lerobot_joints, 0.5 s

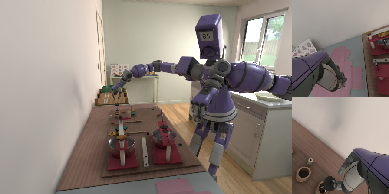R joints 47 95 -43 81 85 -41 19, 427 -626 158, 0 0 -100, 90 -43 0, 10, tips 15 29 124, 16 64 126, 6 44 74, -10 40 66. L joints 107 57 -74 110 65 -81 52, 531 221 274, 0 0 -100, -100 0 0, 0, tips 14 -40 124, 23 -47 125, 6 -49 125, -10 -41 61. Torso joints 487. Base. Camera 1086 544 542, -62 -73 -28, -76 65 0
{"right_j1.pos": 47.3, "right_j2.pos": 95.3, "right_j3.pos": -43.1, "right_j4.pos": 81.2, "right_j5.pos": 85.3, "right_j6.pos": -40.8, "right_j7.pos": 19.0, "right_grip.pos": 10, "right_thumb_x.pos": 14.7, "right_thumb_y.pos": 29.3, "right_thumb_z.pos": 124.2, "right_index_x.pos": 15.5, "right_index_y.pos": 64.4, "right_index_z.pos": 125.5, "right_middle_x.pos": 6.3, "right_middle_y.pos": 43.7, "right_middle_z.pos": 74.2, "right_ring_x.pos": -10.1, "right_ring_y.pos": 40.0, "right_ring_z.pos": 65.8, "left_j1.pos": 106.8, "left_j2.pos": 57.3, "left_j3.pos": -74.4, "left_j4.pos": 109.8, "left_j5.pos": 65.0, "left_j6.pos": -80.7, "left_j7.pos": 51.6, "left_grip.pos": 0, "left_thumb_x.pos": 13.6, "left_thumb_y.pos": -39.8, "left_thumb_z.pos": 124.1, "left_index_x.pos": 23.1, "left_index_y.pos": -47.0, "left_index_z.pos": 124.5, "left_middle_x.pos": 5.7, "left_middle_y.pos": -49.4, "left_middle_z.pos": 124.6, "left_ring_x.pos": -9.7, "left_ring_y.pos": -41.1, "left_ring_z.pos": 60.8, "t1.pos": 486.9, "forward.pos": 0.0, "left.pos": 0.0, "turn_left.pos": 0.0}

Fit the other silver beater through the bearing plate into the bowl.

{"right_j1.pos": 48.8, "right_j2.pos": 93.1, "right_j3.pos": -44.2, "right_j4.pos": 74.4, "right_j5.pos": 102.9, "right_j6.pos": -40.6, "right_j7.pos": -10.5, "right_grip.pos": 10, "right_thumb_x.pos": 14.7, "right_thumb_y.pos": 29.2, "right_thumb_z.pos": 124.2, "right_index_x.pos": 15.6, "right_index_y.pos": 64.0, "right_index_z.pos": 125.5, "right_middle_x.pos": 6.2, "right_middle_y.pos": 43.8, "right_middle_z.pos": 74.3, "right_ring_x.pos": -10.2, "right_ring_y.pos": 40.0, "right_ring_z.pos": 65.9, "left_j1.pos": 106.8, "left_j2.pos": 57.3, "left_j3.pos": -74.4, "left_j4.pos": 109.8, "left_j5.pos": 65.0, "left_j6.pos": -80.7, "left_j7.pos": 51.6, "left_grip.pos": 0, "left_thumb_x.pos": 14.6, "left_thumb_y.pos": -44.5, "left_thumb_z.pos": 122.8, "left_index_x.pos": 24.0, "left_index_y.pos": -48.8, "left_index_z.pos": 124.6, "left_middle_x.pos": 6.4, "left_middle_y.pos": -48.2, "left_middle_z.pos": 124.0, "left_ring_x.pos": -9.7, "left_ring_y.pos": -41.2, "left_ring_z.pos": 60.7, "t1.pos": 486.9, "forward.pos": 0.0, "left.pos": -0.3, "turn_left.pos": 0.0}
